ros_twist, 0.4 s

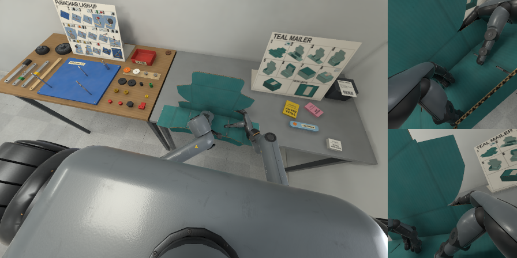R 491 -106 842, 27 88 -39, 95 -16 28, 96, tips 17 -11 122, 29 103 125, 6 105 124, -18 105 121. L 423 6 819, 1 0 -100, -99 15 -1, 67, tips 16 -6 124, 27 -88 125, 6 -91 125, -16 -88 121. Base. Head 12 66. Camera 100 12 1455, 41 9 -91, 21 -98 0

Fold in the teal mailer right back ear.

right_twist: {linear: {x: 0.016, y: -0.016, z: 0.030}, angular: {x: -0.15, y: -0.11, z: -0.03}}
right_gripper: {position: 0.096}
right_thumb: {thumb_x: 0.000, thumb_y: 0.000, thumb_z: 0.000}
right_index: {index_x: 0.000, index_y: -0.002, index_z: -0.003}
right_middle: {middle_x: 0.000, middle_y: 0.000, middle_z: 0.003}
right_ring: {ring_x: -0.001, ring_y: -0.003, ring_z: 0.000}
left_twist: {linear: {x: 0.006, y: -0.006, z: 0.036}, angular: {x: -0.02, y: 0.02, z: 0.01}}
left_gripper: {position: 0.058}
left_thumb: {thumb_x: 0.001, thumb_y: 0.003, thumb_z: -0.001}
left_index: {index_x: 0.000, index_y: 0.000, index_z: 0.000}
left_middle: {middle_x: 0.000, middle_y: 0.003, middle_z: 0.001}
left_ring: {ring_x: 0.000, ring_y: 0.000, ring_z: 0.000}
cmd_vel: {linear: {x: -0.001, y: 0.000}, angular: {z: 0.003}}
head: {pan: 0.00, tilt: 0.00}
